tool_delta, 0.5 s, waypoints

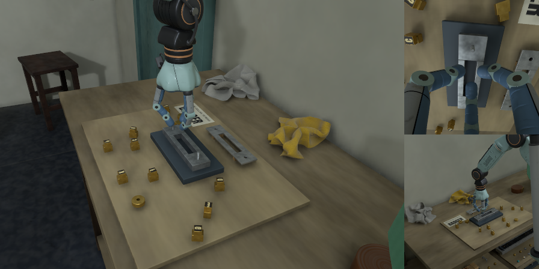R -37 364 630, 1 100 0, 100 -1 5, 20, tips 0 -19 147, 15 9 146, -16 9 147. Base. Camera 449, 3 53 84, 100 -5 0

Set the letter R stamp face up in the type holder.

R581501494500500500519t500491500i509505500m492505500 B500500500
